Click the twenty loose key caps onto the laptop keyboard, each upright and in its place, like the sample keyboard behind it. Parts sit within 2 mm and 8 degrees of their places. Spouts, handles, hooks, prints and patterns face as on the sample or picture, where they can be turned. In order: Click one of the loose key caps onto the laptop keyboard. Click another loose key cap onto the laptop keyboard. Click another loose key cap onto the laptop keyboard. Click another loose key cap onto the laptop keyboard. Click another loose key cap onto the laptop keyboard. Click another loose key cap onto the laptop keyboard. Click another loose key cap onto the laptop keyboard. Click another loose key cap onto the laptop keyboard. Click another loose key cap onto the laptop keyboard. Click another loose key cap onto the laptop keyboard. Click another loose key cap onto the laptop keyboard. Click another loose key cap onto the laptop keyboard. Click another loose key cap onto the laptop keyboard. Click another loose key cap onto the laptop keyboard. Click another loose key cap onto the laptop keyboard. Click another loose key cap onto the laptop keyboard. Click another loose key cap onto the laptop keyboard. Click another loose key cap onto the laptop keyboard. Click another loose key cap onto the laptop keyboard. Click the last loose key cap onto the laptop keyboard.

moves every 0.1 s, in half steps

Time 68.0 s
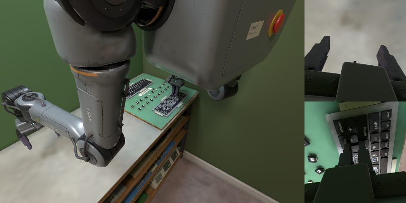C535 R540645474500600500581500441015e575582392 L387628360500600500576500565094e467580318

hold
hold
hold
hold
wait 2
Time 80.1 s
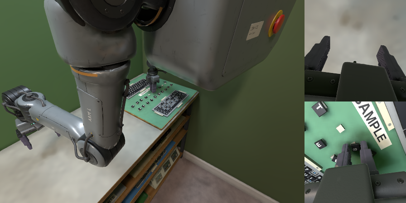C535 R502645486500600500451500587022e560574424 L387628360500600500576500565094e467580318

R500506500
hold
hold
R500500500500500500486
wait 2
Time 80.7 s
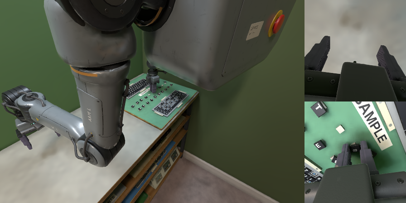C535 R502645486500600500451500587017e560574424 L387628360500600500576500565094e467580318

hold
hold
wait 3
R500488500500504500500
R505476497500510500500
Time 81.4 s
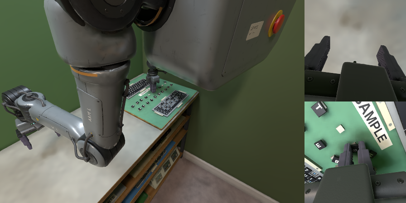C535 R502644486500600500452500588015e560574423 L387628360500600500576500565094e467580318

R518478487500522500500
R532486475500534500500
R551490464500538500500
R563492456500538500500
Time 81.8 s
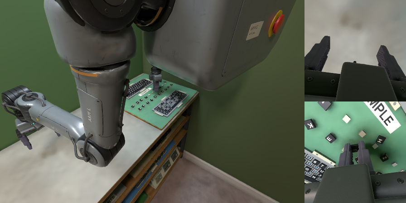C535 R509640481500600500473500596015e563578413 L387628360500600500576500565094e467580318

R570496452500538500500
R568498453499538498500
R560502459499538498500
R552506465500540500500
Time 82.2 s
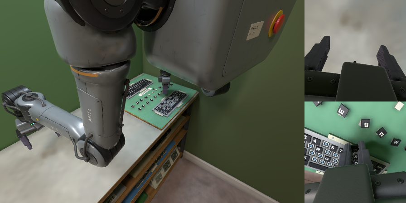C535 R523639471500600500502500600015e570581397 L387628360500600500576500565094e467580318

R539508474500540500500
R525510483500542500500
R511506495500564500500
R504502498500588500500
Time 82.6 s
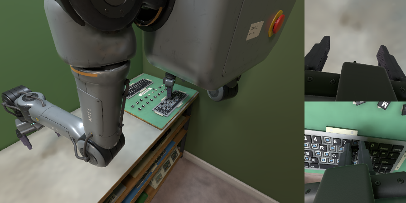C535 R530641467500600500539500592015e574582390 L387628360500600500576500565094e467580318

R498498501500598500500
R498500501500600500500
R500500500500602500500
R500500500500602500500
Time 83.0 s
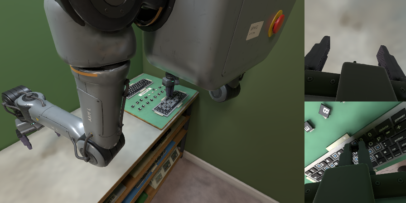C535 R530641467500600500592500539015e576582390 L387628360500600500576500565094e467580318

R500500500500600500500
R500500500500600500500
R500500500500602500500
R500500500500594500500
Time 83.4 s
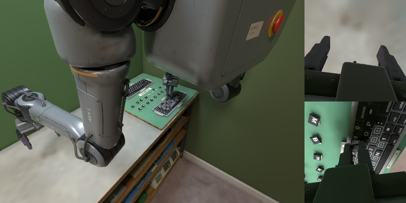C535 R530641467500600500593500464015e577582391 L387628360500600500576500565094e467580318

R500500500500558500500
R500500500500520500500
R500500500
hold
R500502500
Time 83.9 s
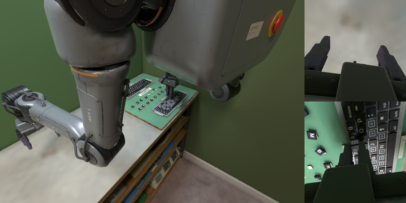C535 R530641467500600500581500441015e577582391 L387628360500600500576500565094e467580318

R500510500
R497518499
R497516499
R500510500500500500510
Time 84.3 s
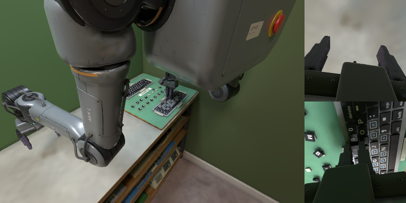C535 R529644467500600500581500441015e576582391 L387628360500600500576500565094e467580318

R501504502500500500507
R500502500
hold
hold
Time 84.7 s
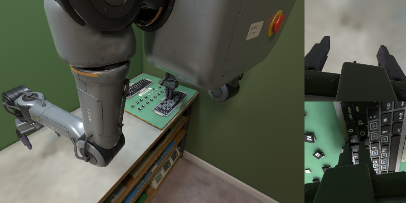C535 R529645467500600500581500441022e575582391 L387628360500600500576500565094e467580318

hold
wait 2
R498496501
R496492504
R487494511
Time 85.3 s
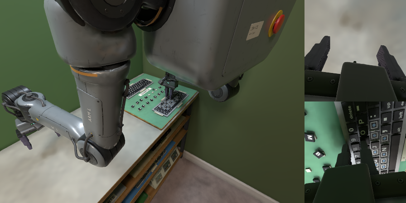C535 R529644468500600500581500441022e575582391 L387628360500600500576500565094e467580318

R482500513
R487508511
R496514504
R500518500
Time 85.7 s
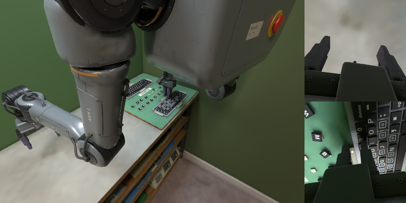C535 R526645470500600500581500441022e573582394 L387628360500600500576500565094e467580318

R500520500
hold
hold
R500500500501498502500
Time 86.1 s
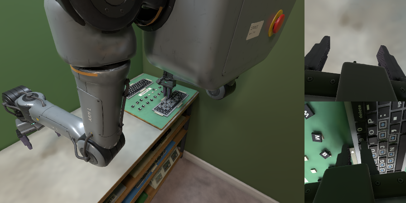C535 R526645470501600499581499441023e573582395 L387628360500600500576500565094e467580318

R501482502501496502500
R499472521501492502500
R499476543501486502500
R497484566500484500500
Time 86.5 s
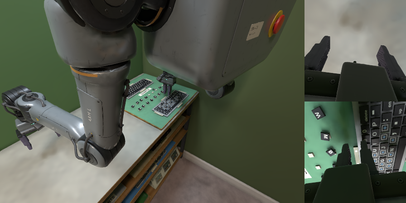C535 R526641474500600500584500446022e572582398 L387628360500600500576500565094e467580318

R498492577500484500500
R500496576500484500500
R499502565500484500500
R498508546502484499500
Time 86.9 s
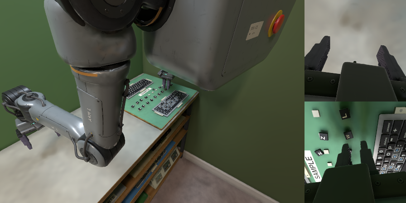C535 R526640490500600499590499457022e565579410 L387628360500600500576500565094e467580318

R499508530503484501500
R502506513
R500502504500498500500
hold
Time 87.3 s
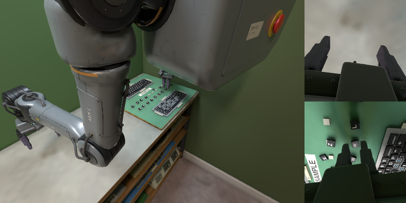C535 R526641494500600500593500463022e564578413 L387628360500600500576500565094e467580318

hold
R502512499
R502522499
R500520500
